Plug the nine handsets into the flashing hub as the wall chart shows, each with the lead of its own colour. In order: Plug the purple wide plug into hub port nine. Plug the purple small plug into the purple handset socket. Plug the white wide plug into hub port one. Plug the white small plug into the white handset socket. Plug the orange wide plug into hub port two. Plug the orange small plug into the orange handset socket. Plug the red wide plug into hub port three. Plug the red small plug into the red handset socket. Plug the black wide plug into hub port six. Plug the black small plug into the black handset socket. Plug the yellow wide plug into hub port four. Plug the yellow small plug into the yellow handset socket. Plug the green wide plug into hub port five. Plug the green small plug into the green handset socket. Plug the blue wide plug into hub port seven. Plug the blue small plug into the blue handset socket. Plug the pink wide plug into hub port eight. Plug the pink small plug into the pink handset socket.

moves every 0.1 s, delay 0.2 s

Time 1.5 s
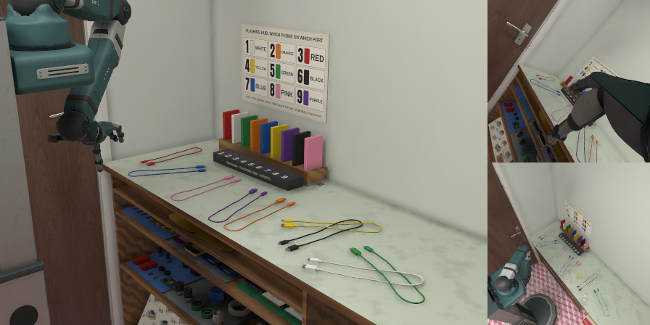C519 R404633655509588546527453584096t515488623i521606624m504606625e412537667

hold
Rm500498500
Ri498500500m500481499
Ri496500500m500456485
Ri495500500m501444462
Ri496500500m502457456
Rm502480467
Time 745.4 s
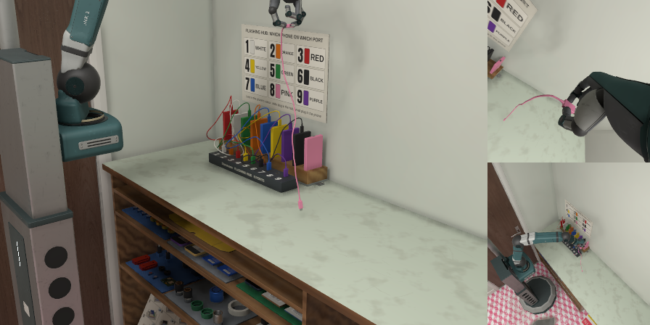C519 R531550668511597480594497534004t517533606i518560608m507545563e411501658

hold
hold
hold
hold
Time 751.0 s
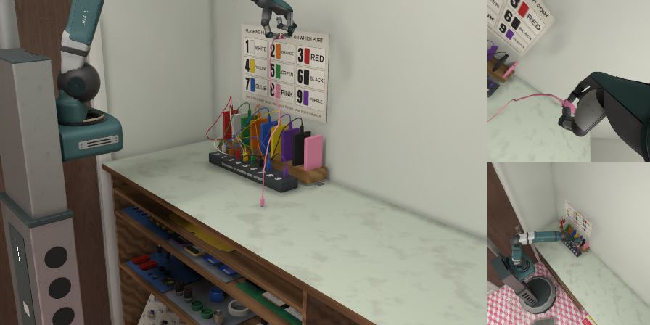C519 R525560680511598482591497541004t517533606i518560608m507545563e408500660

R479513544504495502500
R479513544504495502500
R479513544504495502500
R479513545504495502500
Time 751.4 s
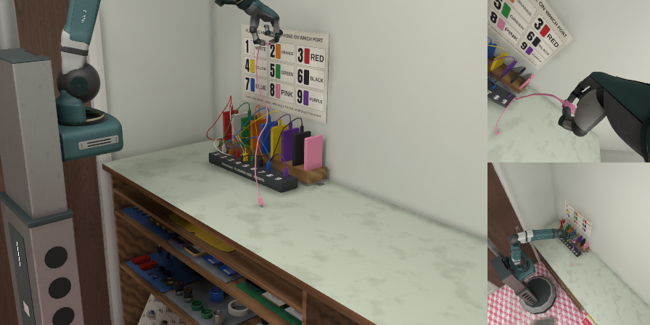C519 R517566697511599488588496547004t517533606i518560608m507545563e404499661

R479513544504495503500
R480516544503495503500
R480520543503495502500
R480526541503495502500
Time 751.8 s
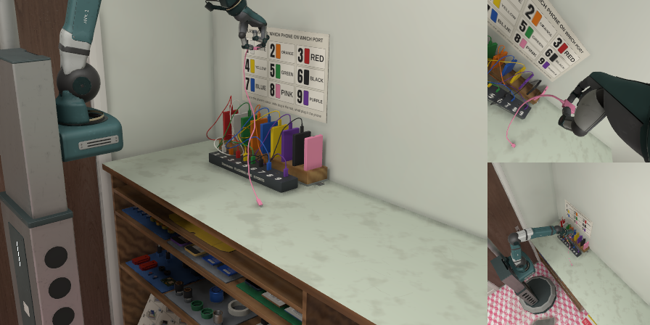C519 R507573717508600494584497554004t517533606i518560608m507545563e403500664

R481531539503496502500
R482536536503496502500
R484539534503496501500
R487543530502496501500
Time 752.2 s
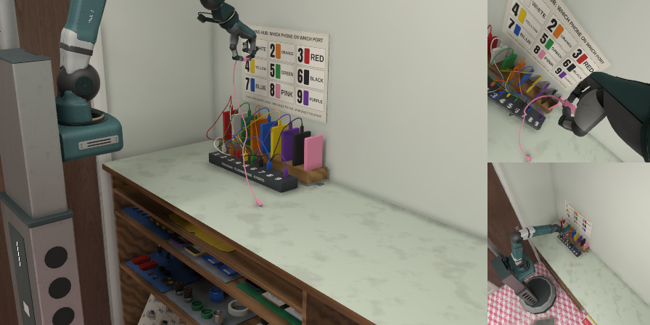C519 R500584732505600498581497559004t517533606i518560608m507545563e406500668

R491545525502497501500
R502546514501498500500
R513546502499499498500
R523543489498500497500
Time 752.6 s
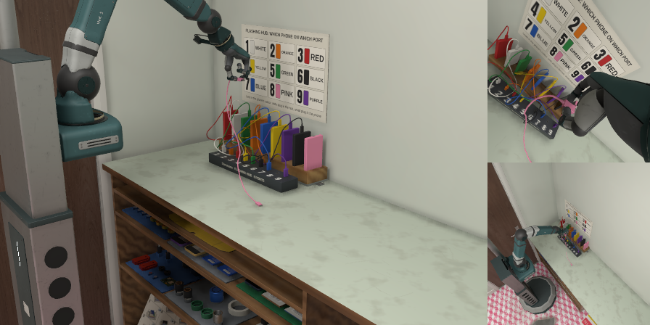C519 R496603743504600500578497563004t517533606i518560608m507545563e413504675

R528538482498501496500
R531535478497501496500
R532535476497501496500
R533535475497501496500
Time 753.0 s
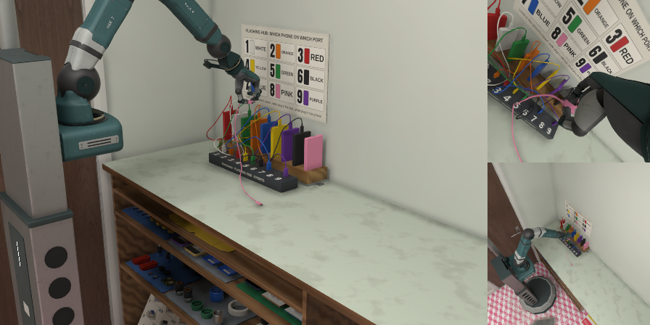C519 R506621738508600497578495563004t517533606i518560608m507545563e424510682

R533535475496501496500
R532535475496501497500
R532535475496501497500
R532535476496500496500
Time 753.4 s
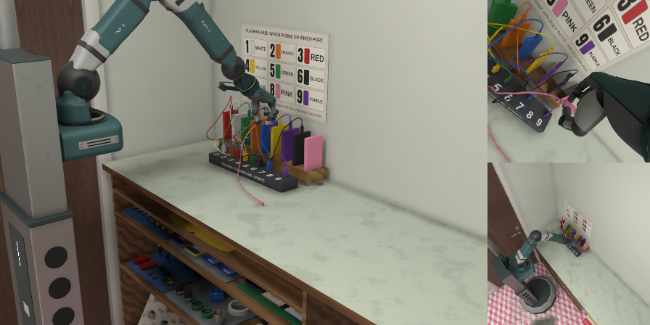C519 R520636728513599491578495562004t517533606i518560608m507545563e437519684

R531536477496500496500
R525541480497500497500
R519545486498500498500
R511545491
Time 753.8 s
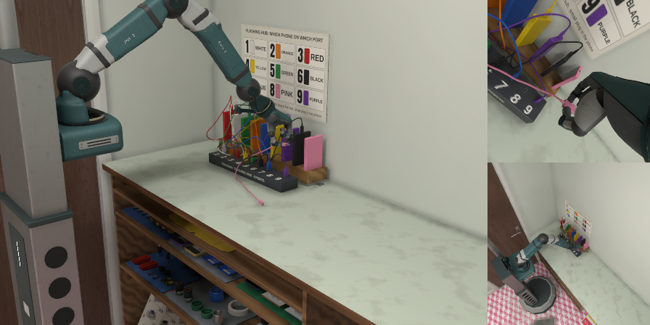C519 R534654718517597485579495562004t517533606i518560608m507545563e453535684

R504542496500500499500
R501534498500500499500
R500526499
R500514500
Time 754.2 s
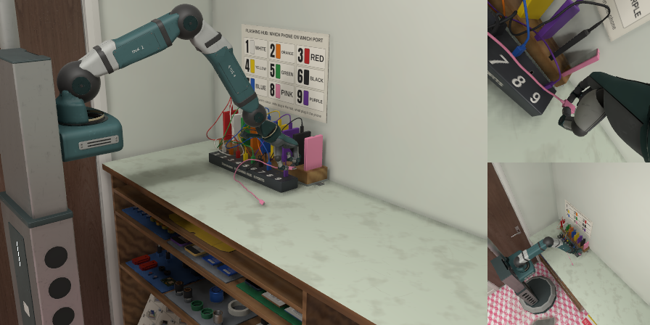C519 R537671716518597484579495562004t517533606i518560608m507545563e459546685

R500504500
hold
hold
R500500500
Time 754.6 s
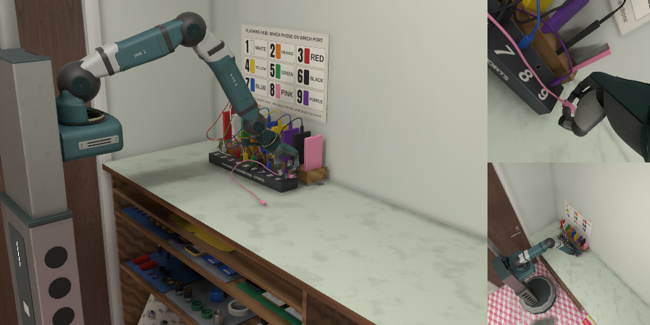C519 R537676716519597484579495562004t517533606i518560608m507545563e461552686

hold
hold
R499506500t499508497
R499512500t499507497
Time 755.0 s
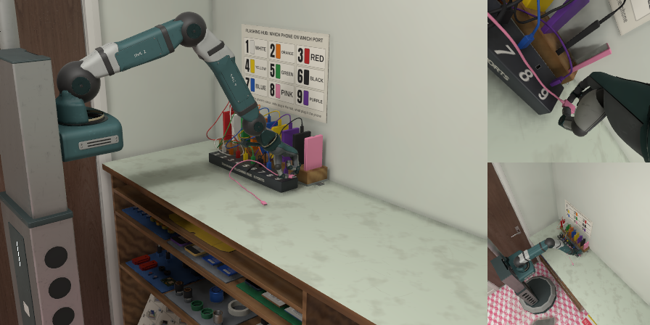C519 R537676716519597484579495562004t517533606i518560608m507545563e461552686

R500514500t499506498i502490494
R500512500
R500511500i502491494
R500511500t501506498
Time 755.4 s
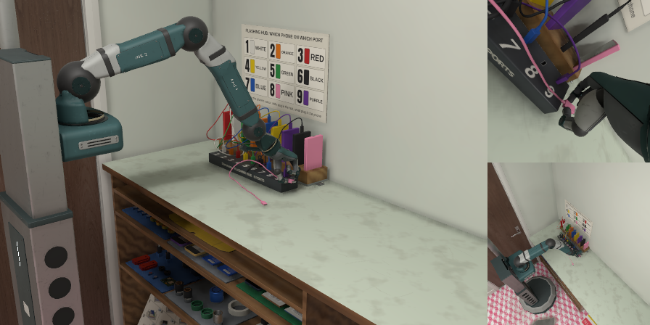C519 R537681716518597484579495562005t516533607i518559608m507545563e463556686

R500510500i502492495
R500508500
R500502500
R500495499
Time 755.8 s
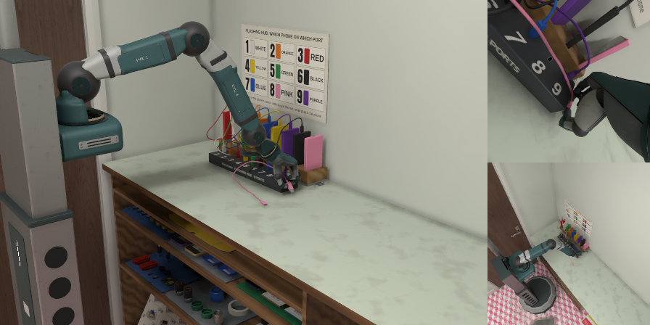C519 R537684716518597484579495562005t516532607i519559607m507545563e464558686

R500488499i501493496
R500482499
R501480499
R501482499
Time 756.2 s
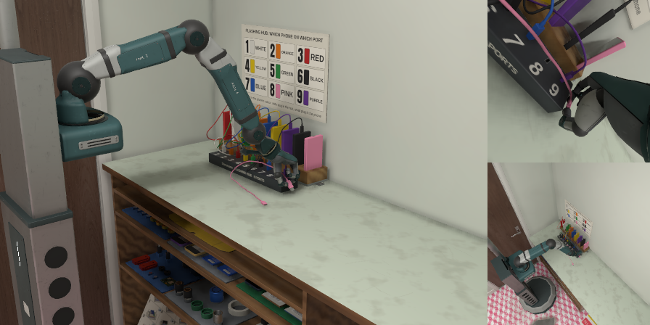C519 R537680716519597484579495562005t516532607i519559607m507545563e463555686

R500489500
hold
hold
hold
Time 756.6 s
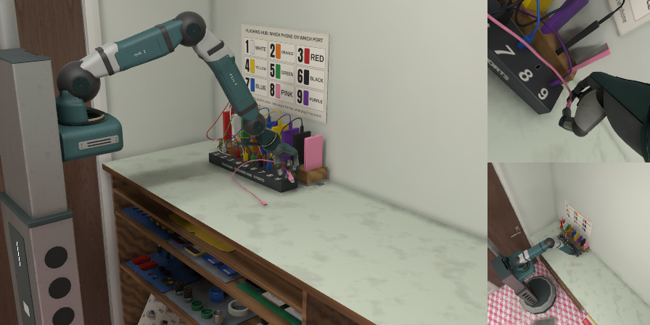C519 R537675715519597484579495562005t516532607i519559607m507545563e461551685

R493487502501501501500t502508496i501492496
R486475507502501502500t502509496
R482474516504501502500
R481482524504501503500
R482491530504500504500
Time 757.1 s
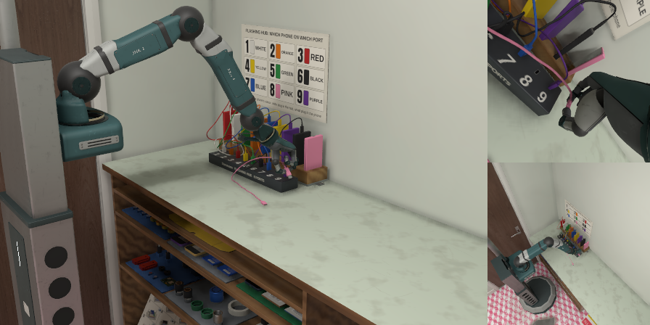C519 R534670717517597485579495561005t516532607i519559607m507545563e459546686

R484497533504499503500
R487502531503499503500
R492505528503499502500t502510495
R498509523502499501500
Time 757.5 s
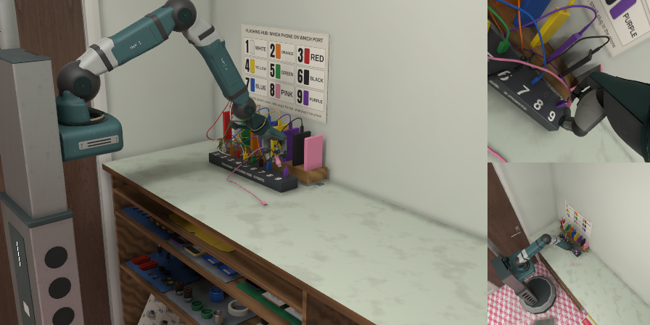C519 R526665729513599491579495561005t516532607i519559607m507545563e454542690

R503512518501499501500
R504514513
R503513508501500500500
R501508503
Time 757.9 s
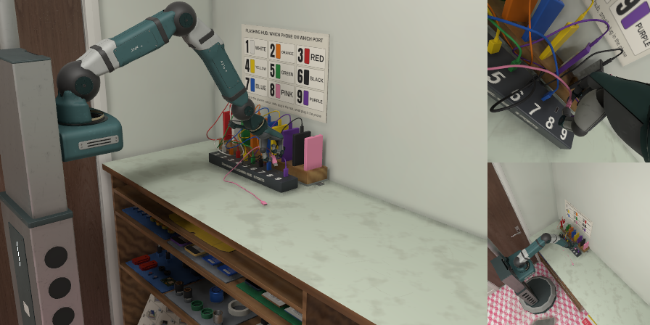C519 R525669738511599494579495562005t517532607i519559607m507545563e454546695

R500503501
hold
hold
R500504501
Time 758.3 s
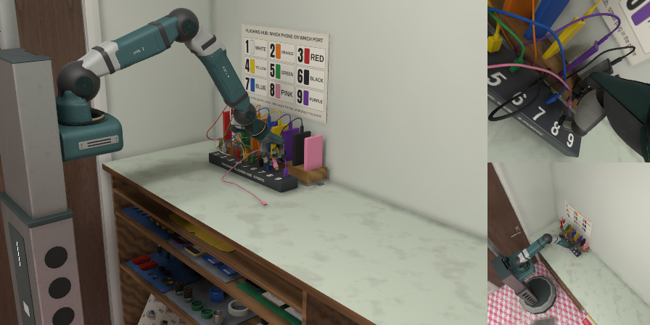C519 R525673740511599495579495561005t517532607i519559607m507545563e455550696

R500507501
R500507501
R500505500
R501504498
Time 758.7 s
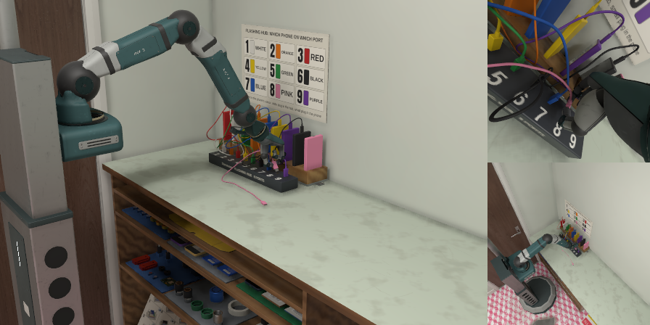C519 R526675741511599495579495562005t517532607i519559607m507545563e456552697

R502503497
R502501497499500500500
R502501496
R503500496
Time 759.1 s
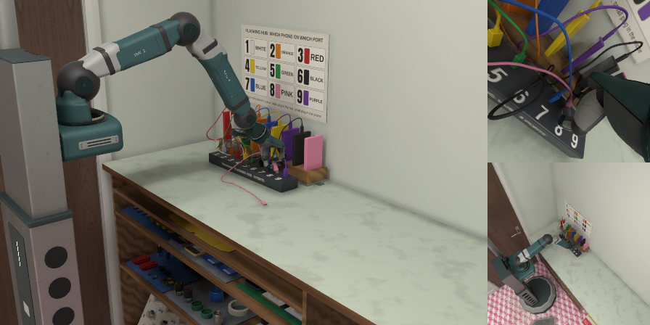C519 R526676740511599495579495562005t518532607i519559607m507545563e456553697

R503500496
R503500495500500499500
R503500495
R502500497499500500500
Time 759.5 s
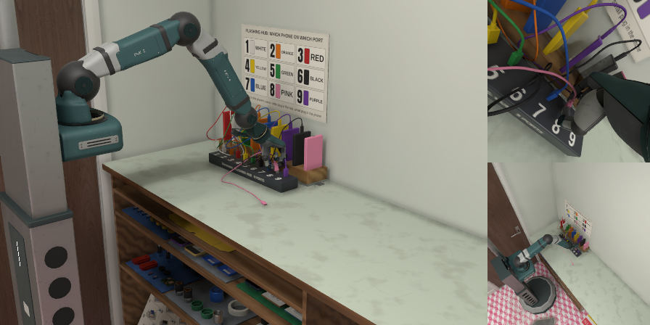C519 R527676739511599494579495561005t518532607i519559607m507545563e456552696

hold
hold
hold
R501502499t501511494i502490495
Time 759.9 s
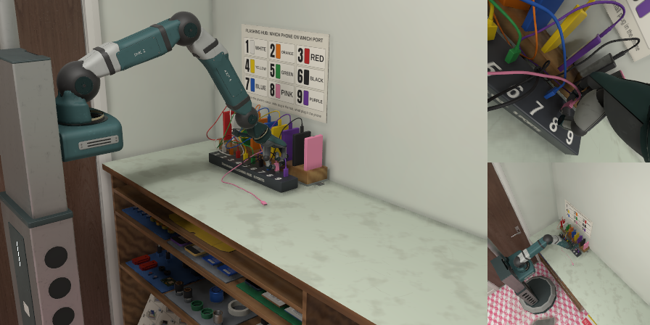C519 R527675738511599493579495562005t518532607i519559607m507545563e457552696

R501504498t501516491i503486492
R501505498t501517491i502485492
R501506498i503485492
R501507499
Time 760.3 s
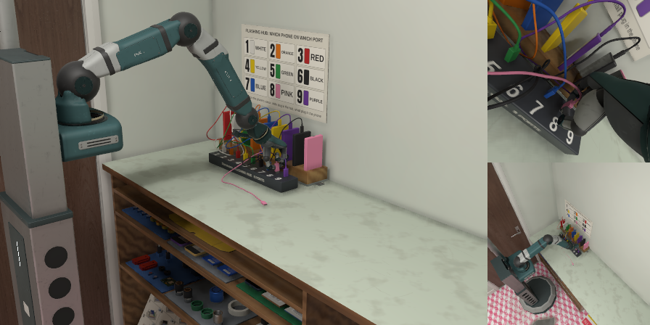C519 R528676738511599493579495562005t519532607i518559607m507545563e457553696

R501508499
R501508499
R501508499
R500509499
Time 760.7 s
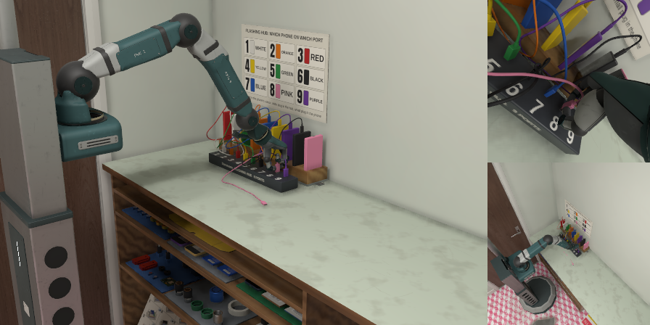C519 R528677738512599493579495561004t518533606i518559608m506545563e457554696

hold
R500509500
R500510500
R500509500
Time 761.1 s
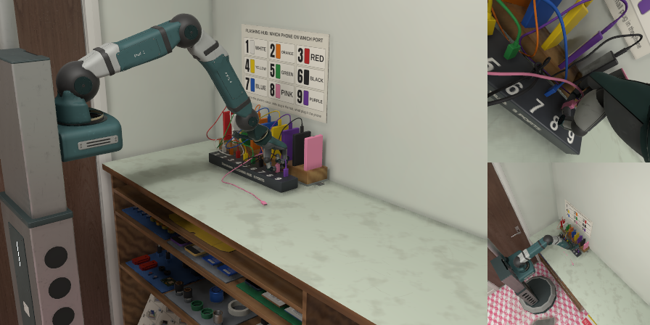C519 R528677738512599493579495561005t518533606i518559608m506545563e458554696

R500507500
hold
hold
R500504500
R500500500
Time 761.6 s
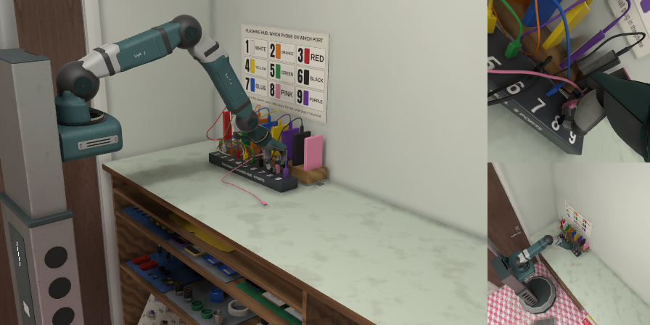C519 R528678738512599493579495561005t518533606i518559608m506545563e458555696

Rt501512494i502489494m500499502
Rt501504498i501497497m500499506
Rt500498501i500504500m500499510
Rt500497501i499505500m500500510
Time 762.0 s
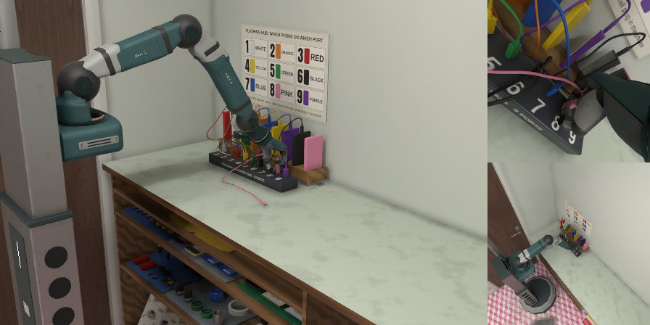C519 R528678738511599493579495562004t518533607i518559608m506544565e458554696

R501500500t500496501i499505501m500500508
Rt500497500
Rt500500499i500501500m499500503
R500499499i500499500m499500500
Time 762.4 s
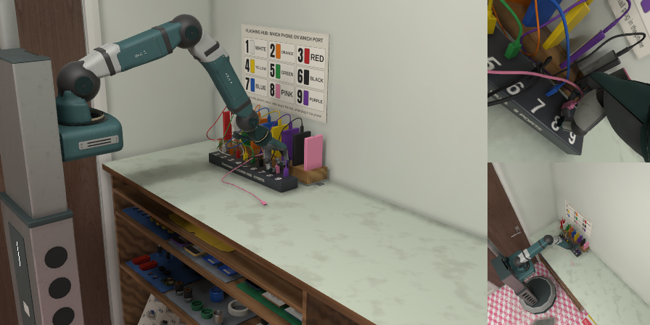C519 R528678738511599493579495562009t518529607i518564608m507544575e458554696

R501492497m500500499
R502482495499500499500
R501471493
R498465489500501500500m500500499
R494465478501504501500t500501500
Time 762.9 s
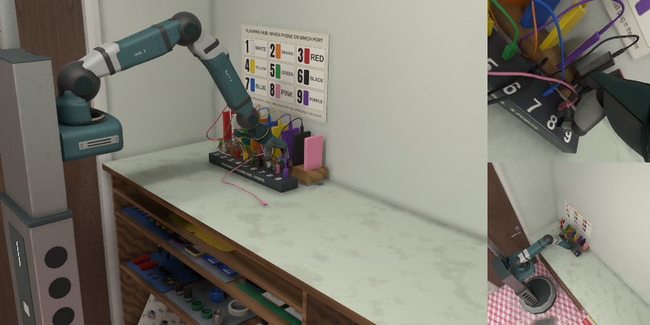C519 R529672736512599493579495562009t518530606i518564608m506543575e456548694

R491471465502507502500
R488480455503511502500
R487489449503513503500
R487497446503514503500
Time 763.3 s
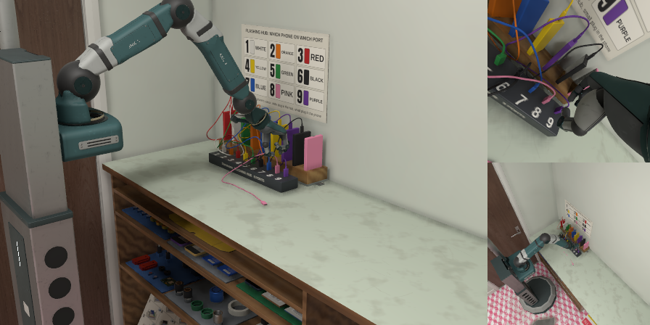C519 R526660728511599493582495557008t518531606i518564608m506543574e452538689

R487505446503514503500
R489519452503513502500
R491533460503512502500
R493540468502510502500
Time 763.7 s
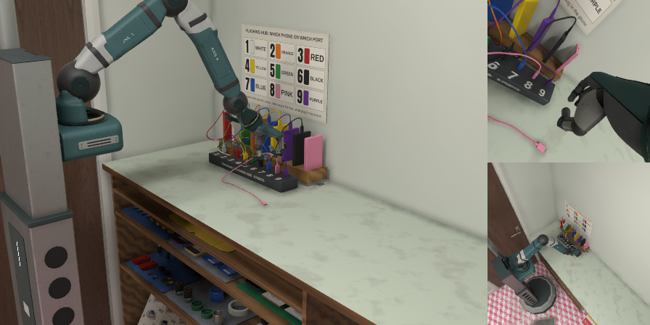C519 R520658706506600497592495539008t518531606i518564608m506543574e451530679

R494539474501507501500
R495533480501505500500
R496525485501504500500
R498513491
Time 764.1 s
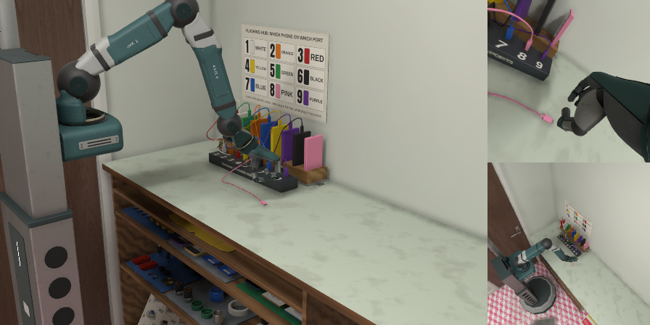C519 R517673692504600500597496525008t518531606i518564608m506543574e458539674

R500504496500501500500
hold
hold
R498508506500499502500
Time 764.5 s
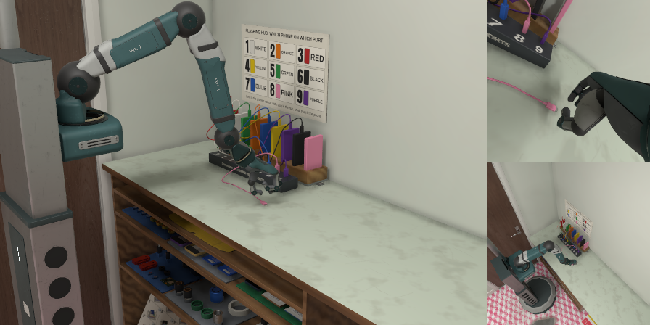C519 R516680688504600501598496521008t518531606i518564608m506543574e462544673

R496517513499497504500
R496519514499497504500
R498516510499498503500
R498512505
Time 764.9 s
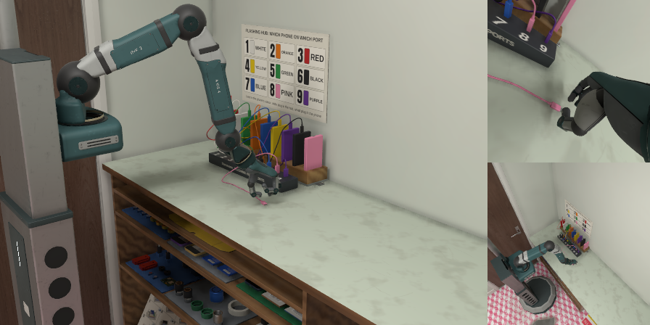C519 R515683691501600500597499523008t518531606i518564608m506543574e463547675

R499510503
R500508502
R500507501
R499505500500500500500
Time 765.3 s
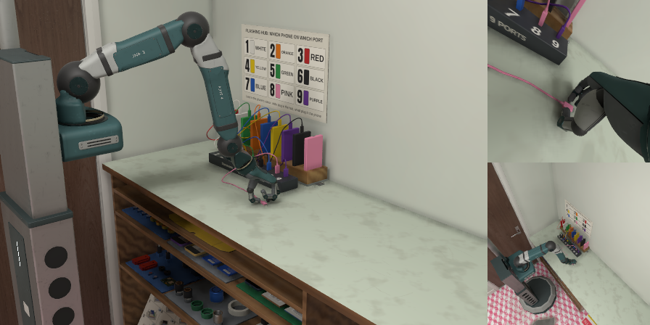C519 R514689693498600500597502525008t518531606i518564608m506543574e464551677

R499504500i500500501
Rt500504500i500496501
hold
Rt500504500
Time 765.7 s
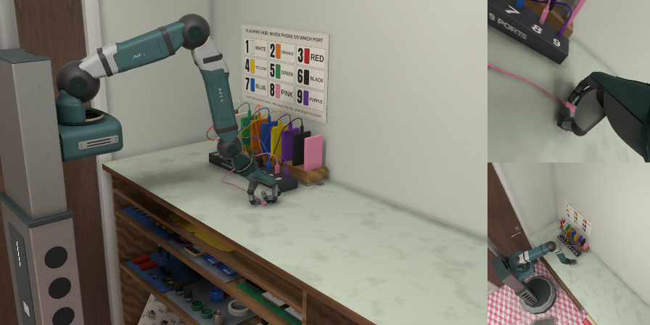C519 R514690694499600500597501525007t518531606i518563607m506543574e465553677

Rt500503500i500496501
Ri500496501
Rt500498499i500499500
Rt500500498i500498499m500500498
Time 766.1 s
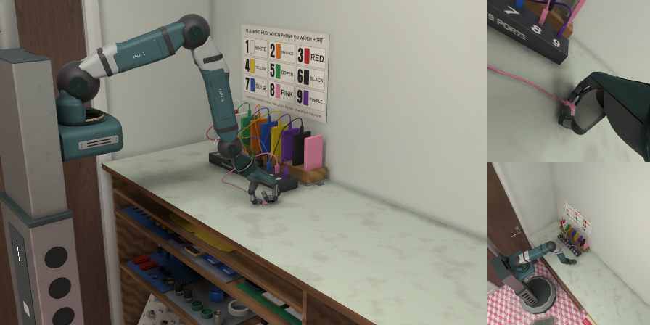C519 R515690694499600500597501525002t518535607i518560607m506543574e465553677

Rm500500497
R498503499t500503499i500497500m500500497
R498502499m500500497
R498501499m500500497
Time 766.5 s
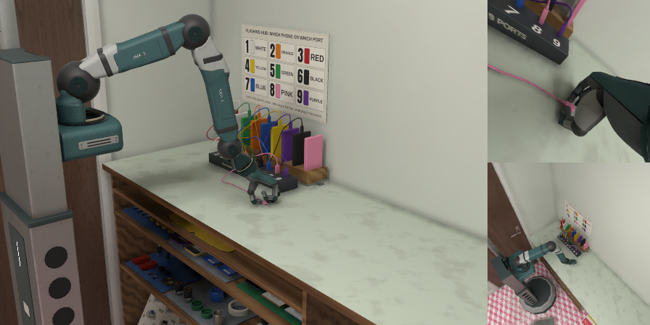C519 R515690694499600500597501525002t518534605i518560606m506543572e465553677

R498501499m500500497
R499500499m500500497
R499500500i501497499m500500497
R499499500t501503499m500500497
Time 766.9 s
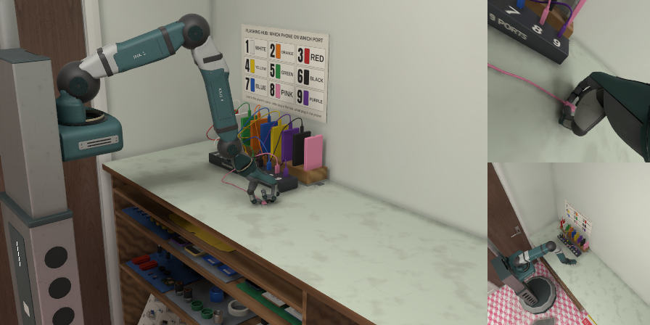C519 R514690694498600500597502525002t518535606i518559607m506543568e464552677

R500497500m500501498
R500496500i500497499
Rm500501499
hold
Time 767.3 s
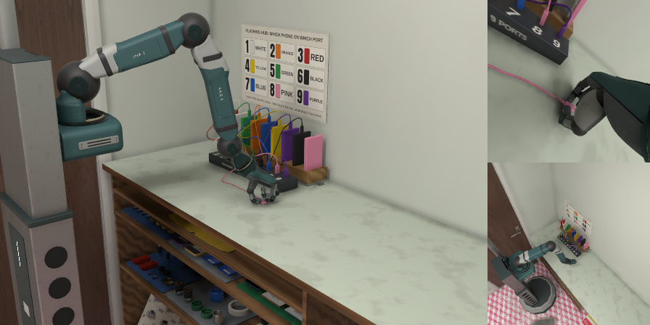C519 R514689694498600500597502525002t518535606i519559607m506544565e464551677

hold
R504490503500499500500t500505498i501494497
R508479507t500507497i501493496
R511475510499497499500m500500499
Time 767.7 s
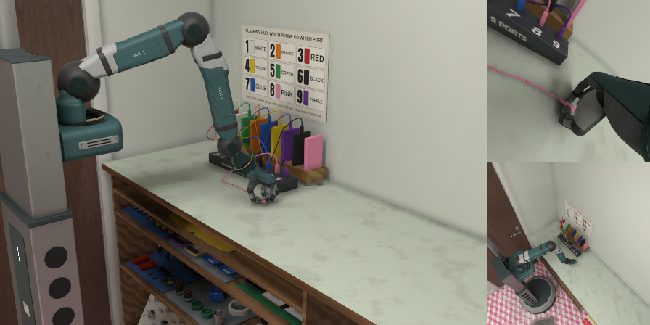C519 R514689694498600500597502525002t518535606i518559608m506545564e464551677

R514477513498495499500i501492496
R519482517497492498500
R523486521496490496500m500500499
R523490523495488495500
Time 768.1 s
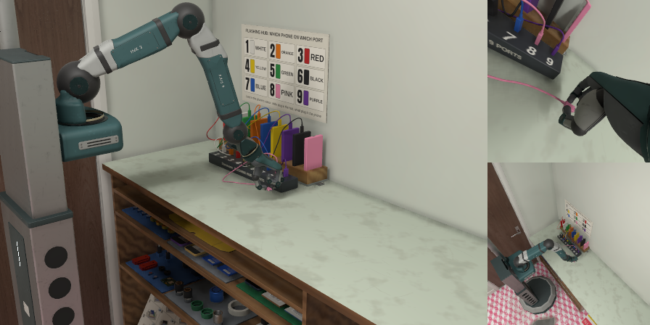C519 R520679699499600498595501531002t518535606i518558608m506545564e461545678

R523493524495488494500
R521497522494488494500
R519500521494488494500
R516503519494488494500
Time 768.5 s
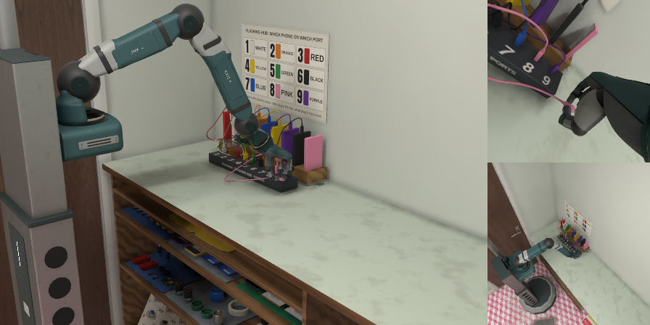C519 R530675708508599491588497547002t518535606i518558608m506545563e460546681

R513503518495489494500
R507502511497493496500
hold
R500500500
